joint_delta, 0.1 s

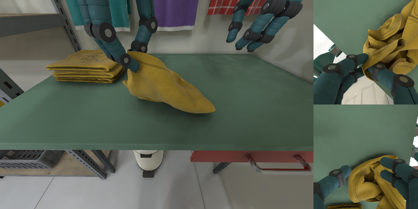R joints 88 65 -69 107 100 -84 -115, 441 -168 1003, 0 13 -99, -100 7 1, 46, tips 0 -32 145, 12 31 147, -12 31 147. L joints 137 39 -121 115 -56 48 31, 358 39 990, 0 0 -100, 71 -70 0, 0, tips 0 8 146, 12 -4 148, -12 -3 147. Torso joints 483. Base. Head 0 42. Camera 192 0 1045, 74 0 -67, 0 -100 0

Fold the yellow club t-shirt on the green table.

R500500500500500500500501t500500500i500500500m500500500 L500523513496504527449500t500475485i500521489m500520490
